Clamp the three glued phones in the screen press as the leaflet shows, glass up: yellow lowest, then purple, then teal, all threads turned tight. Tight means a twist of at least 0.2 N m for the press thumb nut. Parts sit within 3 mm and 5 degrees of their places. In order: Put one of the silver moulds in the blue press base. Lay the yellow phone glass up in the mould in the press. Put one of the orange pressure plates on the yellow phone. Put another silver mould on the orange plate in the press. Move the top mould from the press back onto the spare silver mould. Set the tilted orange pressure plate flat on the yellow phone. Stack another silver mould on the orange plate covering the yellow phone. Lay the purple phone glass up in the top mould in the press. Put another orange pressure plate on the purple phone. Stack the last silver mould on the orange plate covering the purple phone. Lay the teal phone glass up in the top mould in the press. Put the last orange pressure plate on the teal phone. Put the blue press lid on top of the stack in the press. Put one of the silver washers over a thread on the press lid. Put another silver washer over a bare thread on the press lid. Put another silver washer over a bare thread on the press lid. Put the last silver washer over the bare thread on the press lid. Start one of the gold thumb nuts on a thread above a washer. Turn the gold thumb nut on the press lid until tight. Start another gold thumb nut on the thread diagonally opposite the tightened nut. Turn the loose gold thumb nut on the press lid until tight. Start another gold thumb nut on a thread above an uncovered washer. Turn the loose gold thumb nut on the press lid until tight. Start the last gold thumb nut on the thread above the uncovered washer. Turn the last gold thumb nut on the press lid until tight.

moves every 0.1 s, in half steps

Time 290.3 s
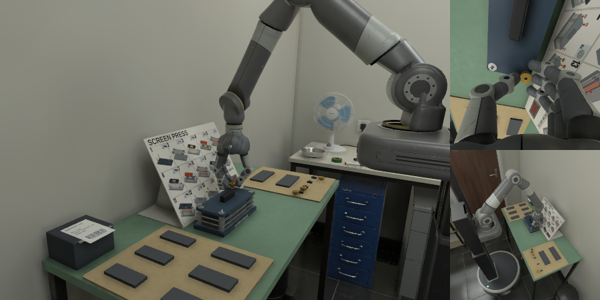C515 R508598522501600500409501543021t500479676i530515676m500523678r470515676e551448485

R498500500500614500500i500502501m500493498r500502501
R498500502502614500500t500506498
R498500502502614500500
R500500502500612502500
R500500502500612502500t500506498
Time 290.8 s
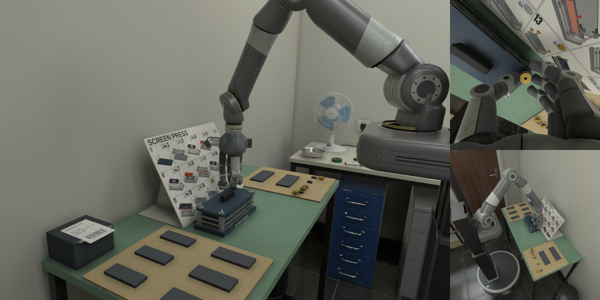C515 R507598522500600500497500600021t500478676i530517677m500523678r470517677e545451473

R500500502500612500500m500494498e474526443
R500500502502612498500
R500500502502612498500t500506498
R502500502500610500500
R502500502500610500500
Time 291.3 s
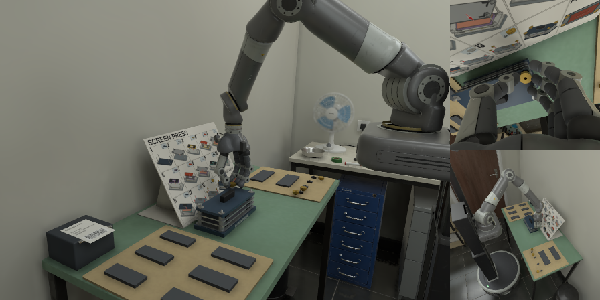C515 R507598522500600500587500549022t500478676i530517677m500523678r470517677e538459459

R502500502500612500500
R502500500502612500500
R502500500502612500500
R502500500500612500500
R502502500500610500500
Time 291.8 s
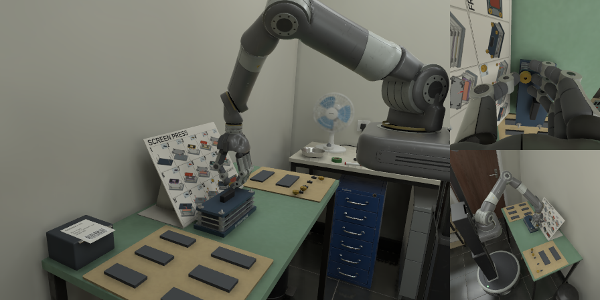C515 R507598522500600500584500445022t500478676i530517677m500523678r470517677e533471446

R502500500500606500500
R502500498500594500500m500493498
R502500498498580500500
R500500498498548500500
R500500498500516500500
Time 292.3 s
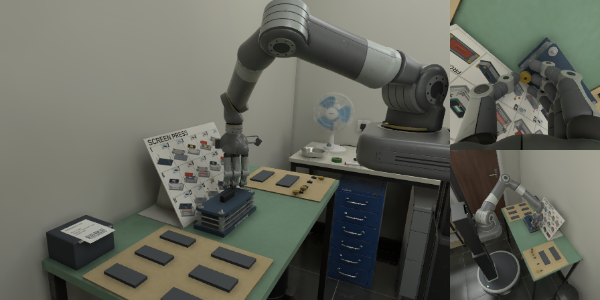C515 R507598522500600500519500402021t500478676i530517677m500522678r470517677e530480439

hold
hold
R500498500500480500500t500505499m500495499
R502496498500458500500t500502500m500498500
R502496498500428500500t500499500m500501500
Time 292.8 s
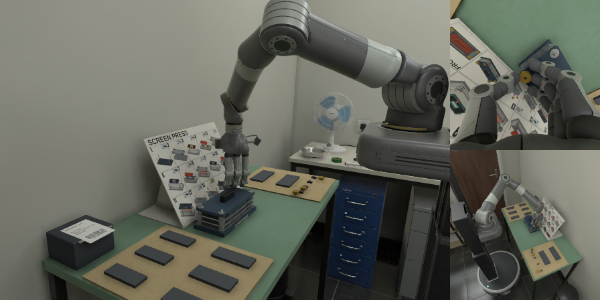C515 R507598522500600500528500404021t500478676i530517677m500522678r470517677e531478440

R500500500500404498500t500498500i500502500m500503500r500502500
R500500500500394498500t500497500i500504500m500504500r500504500
R500500500500392500500t500497500i500505500r500505500
R500498500498394500500t500497499m500501500
R500498500500394500500t500498499i500504500r500504500e516462538
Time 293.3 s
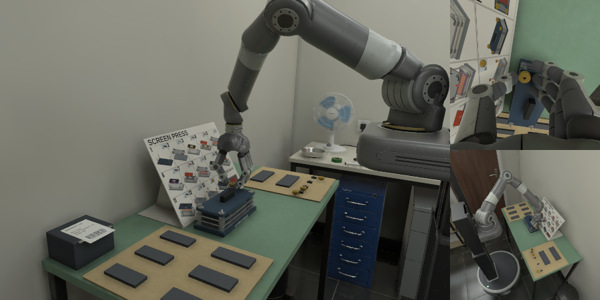C515 R508598522500600500594500466028t500474676i530521677m500525678r470521677e534466450

R500498500500394500500t500499500
R500500500500394500500i500503501r500503501
R500500502500392500500
R500498502500392500500
R500498500498394500500
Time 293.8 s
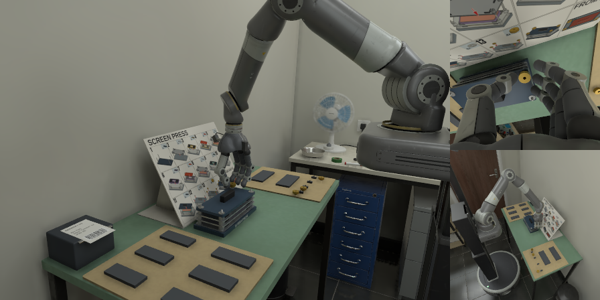C515 R507598522500600500569500572030t500473676i530525678m500525678r470525678e540456462

R500500498498394500500
R500500500500394500500
R500498500500396500500
R502498500500396500500
R500500500500394500500
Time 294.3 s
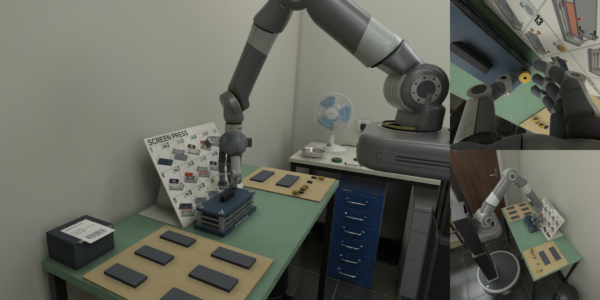C515 R507598522500600500474500596030t500473676i530525678m500525678r470525678e546450475

R500500500498394500500
R500500500498394500500e520490540
R502500502500394500500
R500500500500394500500
R500498500500394500500
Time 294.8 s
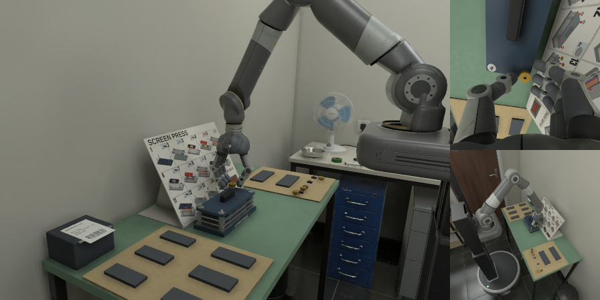C515 R507598522500600500403500526030t500473676i530525678m500525678r470525678e552447487

R500500500500394500500
R500500500500394500500
R500500500500394500500
R500502500500394500500
R502502500500394498500
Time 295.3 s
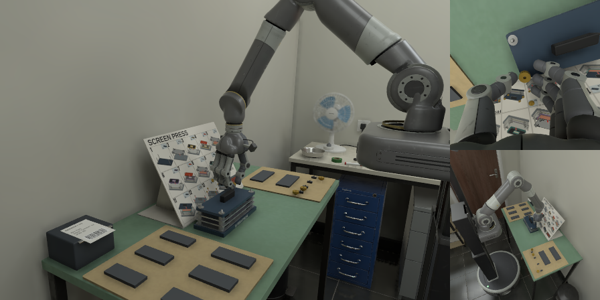C515 R507598522500600500422500437030t500473676i530525678m500525678r470525678e558447498

R500502500500394498500
R500502500500398500500
R500500502498410500500e516504528
R500500500498426500500
R500500500500456500500
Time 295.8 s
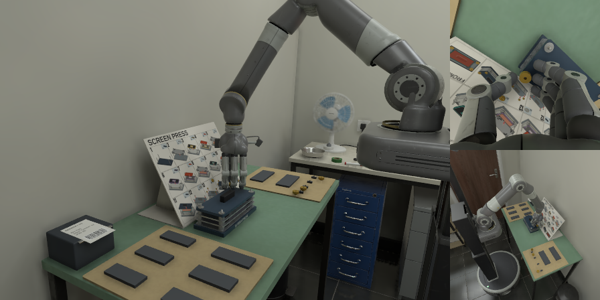C515 R507598522500600500513500401030t500473676i530525678m500525678r470525678e562448507

hold
hold
Rt500505500i500496500m500495500r500496500
Ri500495500m500494500r500495500
Rt500506500i500495500m500494500r500495500
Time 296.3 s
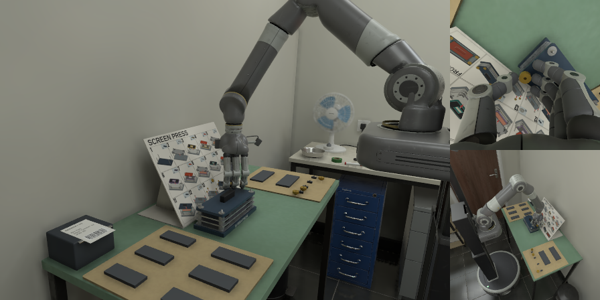C515 R507598522500600500518500402024t500475676i530522678m500523679r470522678e562448507

Rt500505498i500498499m500497499r500498499
Rt500511495i500496498m500494497r500496498
Rt500513495i500495498m500493497r500495498
R500500498500506500500t500510496i500497499r500497499
R500500498500534500500t500511496i500497499m500491497r500497499
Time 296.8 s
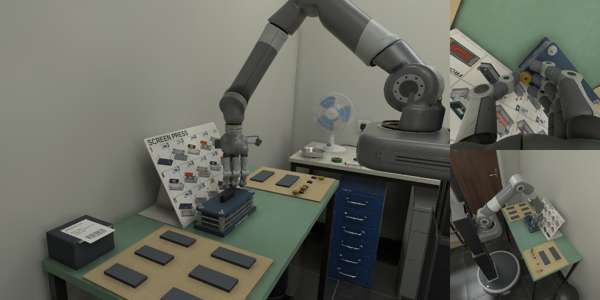C515 R507598522500600500513500401021t500479675i530516676m500523678r470516676e562448507

R500500498500566500500m500490497
R499498496500590500500t500510497
R499498496500606500500i500499500r500499500
R500500498500612500500t500509497
R498500498500614500500m500491498
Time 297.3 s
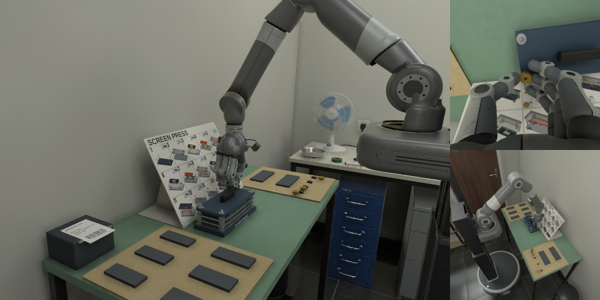C515 R508598522500600499427500431021t500479675i530514676m500523678r470515676e558447499

R498498498502614500500t500508497i500501500r500501500
R498498498502612500500i500501501m500492498r500501501
R498500498500612500500t500507498
R498500500500612500500r500501501e475504453
R498500500502612500500t500506498i500501500
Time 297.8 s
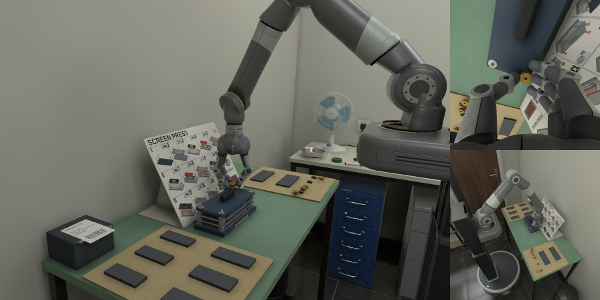C515 R508598522500600500406500533021t500478676i530516677m500523679r470516677e552448488

R498500500502612500500m500493498r500501500
R498500502500612500500t500505498
R500500502500612500500i500501500r500501500
R500500502500612500500
R500500502502610500500t500506498
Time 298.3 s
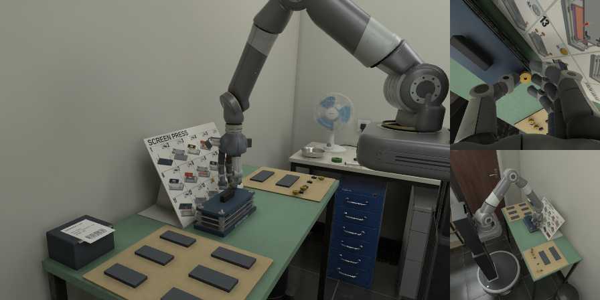C515 R507598522500600499486501599021t500478676i530517677m500522679r470517677e545451476

R500500502502610500500t500507498
R500500502500612500500i500499500
R502500502500612500500t500508498m500493498r500499500
R502500502500612500500e476530445
R502500500502612500500
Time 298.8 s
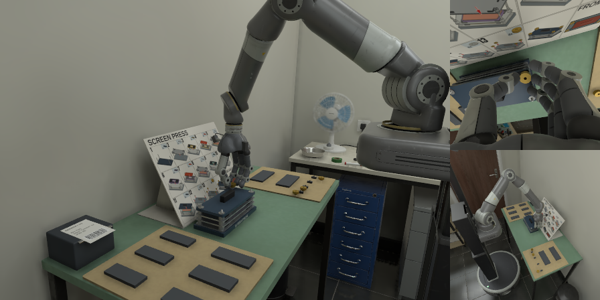C515 R507598522500600500581500558021t500478676i530516677m500522679r470516677e539457462

R502500500502612498500
R502500500500610500500t500506498i500501500r500501500
R502500502500610500500t500505498m500494498
R504500499500612500500t500504498
R502500500500612500500r500501500
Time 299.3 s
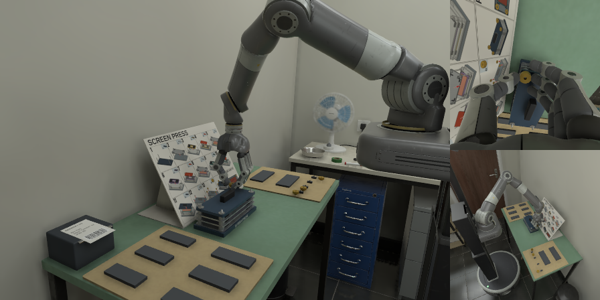C515 R507598522500600500589500455022t500477676i530517677m500522679r470517677e533468448

R502500500500610500500t500505498
R502500498500606500500t500507498m500493498r500499500
R500500498500596500500t500508498i500499500
R500500500500580500500
R500500500500548500500
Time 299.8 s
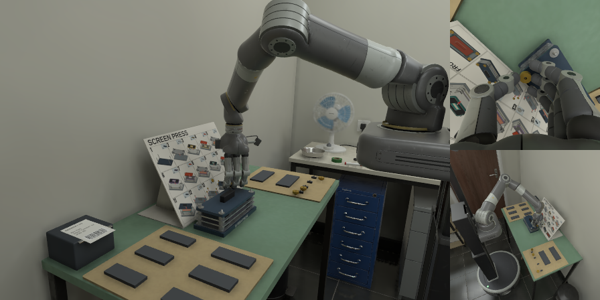C515 R507598522500600500521500402021t500478676i530516677m500522679r470516677e530480439

hold
Rt500506498
Rt500505498i500501500m500494498r500501500
hold
Rt500504498
Rt500503499m500495498
R500498498500484500500t500501499m500498499
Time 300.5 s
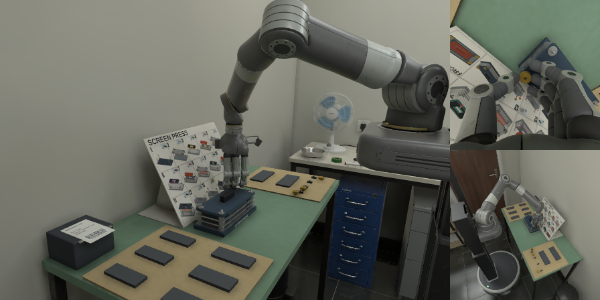C515 R507598522500600500519500402022t500477676i530517677m500522679r470517677e530481439

R500496498500462500500t500499500m500501500
R500496500500434500500t500499500i500502500m500503500r500502500
R502498500500408500500t500497500i500504500m500504500r500504500
R502498502500396500500t500496500i500504500m500504500r500504500
R500498502500394498500i500503500r500503500
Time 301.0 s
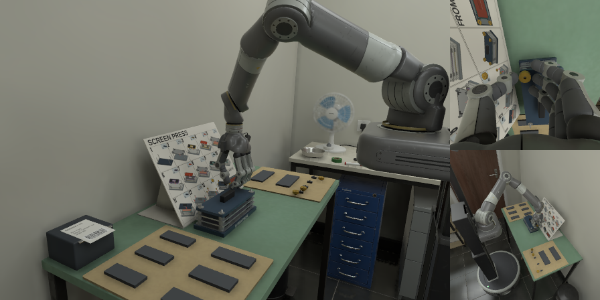C515 R508598522500600500584500445029t500474676i530520677m500526679r470521677e532471445

R500500500500394498500i500502500m500501500r500503500
R500500500500394500500i500503501m500499500r500503501e516462538
R500498500500394500500i500503501r500503501
R500498500500394500500
R500500500500394500500
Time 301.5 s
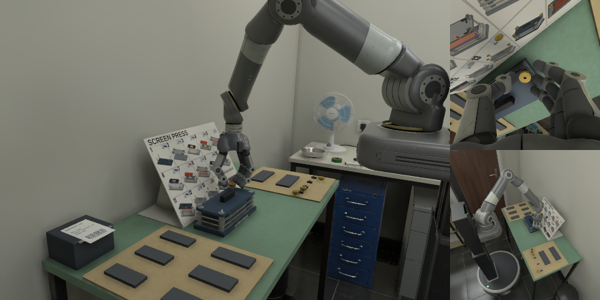C515 R507598522500600500590500544030t500472676i530524678m500526679r470524678e537460457

R500500500500394500500i500501500r500501500
R500500500500394498500
R502500500500394498500
R500500500500394500500
R502498500500394500500
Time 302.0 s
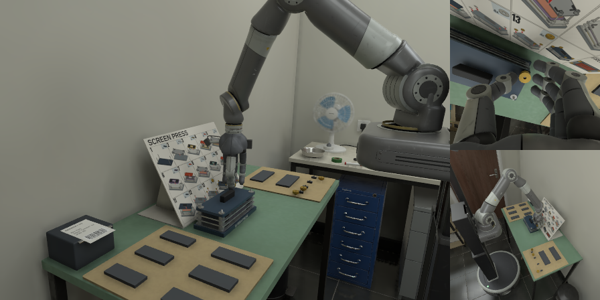C515 R507598522500600501507499600030t500472676i530525678m500526678r470525678e543452469

R502500498502394500500
R500500498502394502500
R502502500500394502500
R504502501500398502500e522488543
R504504501502408502500
